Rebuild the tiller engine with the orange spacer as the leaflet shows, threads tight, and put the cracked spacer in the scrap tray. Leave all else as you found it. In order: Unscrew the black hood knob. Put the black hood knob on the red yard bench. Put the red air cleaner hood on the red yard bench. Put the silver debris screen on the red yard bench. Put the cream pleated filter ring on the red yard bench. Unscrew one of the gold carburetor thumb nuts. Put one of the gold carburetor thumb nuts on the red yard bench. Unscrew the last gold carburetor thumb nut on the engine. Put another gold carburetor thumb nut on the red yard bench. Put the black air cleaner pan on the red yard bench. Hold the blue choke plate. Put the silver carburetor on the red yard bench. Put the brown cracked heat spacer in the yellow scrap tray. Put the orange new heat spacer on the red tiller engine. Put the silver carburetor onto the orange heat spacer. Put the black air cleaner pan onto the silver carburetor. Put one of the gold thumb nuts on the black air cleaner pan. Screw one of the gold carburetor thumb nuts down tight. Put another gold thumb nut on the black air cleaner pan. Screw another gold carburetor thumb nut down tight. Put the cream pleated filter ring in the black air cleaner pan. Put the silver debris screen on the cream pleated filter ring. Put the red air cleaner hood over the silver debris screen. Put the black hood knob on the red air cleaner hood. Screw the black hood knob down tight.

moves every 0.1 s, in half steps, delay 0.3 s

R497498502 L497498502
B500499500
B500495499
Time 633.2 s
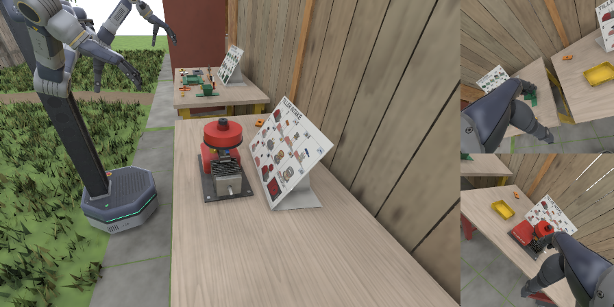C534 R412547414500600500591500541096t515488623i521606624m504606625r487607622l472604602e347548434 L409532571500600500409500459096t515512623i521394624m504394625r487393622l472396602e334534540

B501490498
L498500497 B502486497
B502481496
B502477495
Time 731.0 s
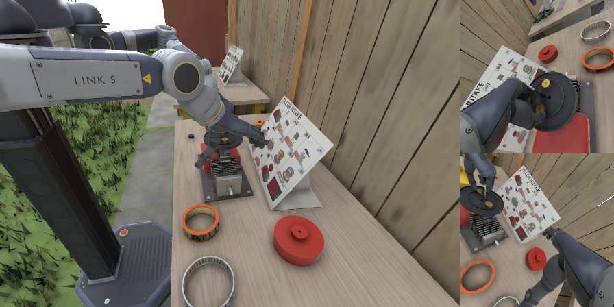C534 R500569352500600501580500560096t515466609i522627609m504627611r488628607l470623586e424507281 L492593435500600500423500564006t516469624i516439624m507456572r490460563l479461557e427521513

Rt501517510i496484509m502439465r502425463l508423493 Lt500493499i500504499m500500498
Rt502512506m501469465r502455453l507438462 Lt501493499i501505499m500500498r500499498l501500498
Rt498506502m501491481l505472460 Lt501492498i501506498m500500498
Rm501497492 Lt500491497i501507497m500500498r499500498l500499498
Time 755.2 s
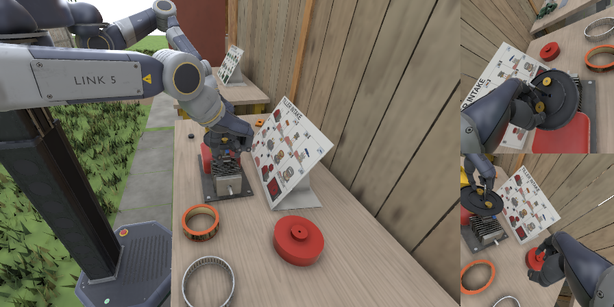C534 R500569352500600501580500560021t515521624i515572626m506544574r490540566l479539559e423507281 L493595436500600500420500560010t515470624i516435625m506456573r490460565l479461558e432500504

L498496501499416498500t504487496m500500497r500500497l500500498
L498496501501402497500m500500497l500500498e545542459
L500496500501388497500t504486496m500500497r500500497l500500498e562534427
L500496500502382499500
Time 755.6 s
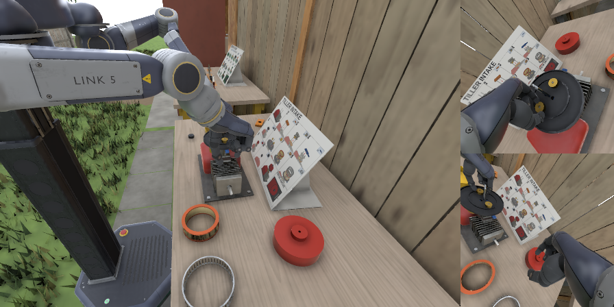C534 R500569352500600501580500560021t515521624i515572626m506544574r490540566l479539559e423507281 L492595436499600500404499527008t513469623i516436625m506456569r490460561l479460555e433508506

L501498502502382499500i502513496m500500498e556530407
L498496501502392499500t502493498i501506498m500500499e546518409
L498496501502410499500t501500500i500499500m500500501r500500501l500500501
L499498503502460499500t501501500i500498500
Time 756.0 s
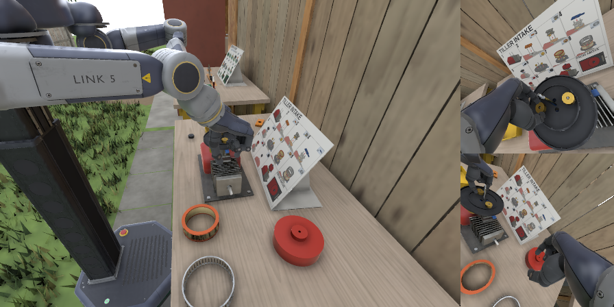C534 R500568352500600500580500560021t515521624i515572626m506544574r490540566l479539559e423507281 L492595436500600499414499450009t514470624i516437625m506456565r491460558l479460553e444517493

L499498503503524501500t501502500i500497500e494488513
L498496504500574500500t501502500i500497500
L498498504500602500500e464464570
L497498502500614500500t500501500
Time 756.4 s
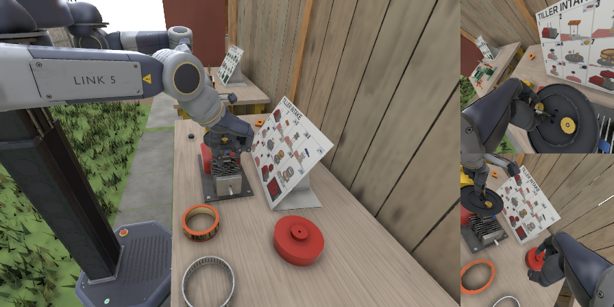C534 R500569351500600501580500560021t515521624i515572626m506544574r490540566l479539559e424507281 L493595436500600500457500410011t514472624i516436625m506456566r491460559l479460553e451521480

L496498500500618500500e441468586
L496500500500610500500m500500501r500500501
L497498502500594500500t500501500i499499500m500500504r500500502l500501502e451470550
L497500502498584501500t500499500m500500508r499500506l500501506
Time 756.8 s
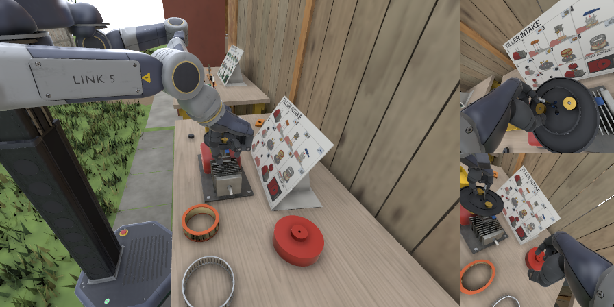C534 R500568352500600501580500560021t515521624i515572626m506544574r490540566l479539559e423507281 L493594436500600500409500459015t515474624i516433625m506456566r491460559l479460553e444514494

L497498499497570499500t500496500i499503500r499500506e479462511
L500496500497554499500m500500504
L501498502499546498500t500496500i500504500
L500498500499530498500t500499500i500502500
